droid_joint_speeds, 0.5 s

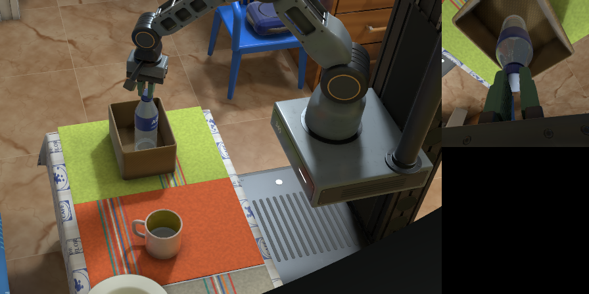R joints 27 37 98 0 44 90, 488 -222 664, 2 -1 -100, 89 -46 2, 14. Torso joints 270. Camera 807 1125 1897, -26 -64 -72, -95 29 8

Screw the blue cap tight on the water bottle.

[0.00, 0.01, -0.02, 0.00, 0.01, 0.10, 0.85, -0.002]
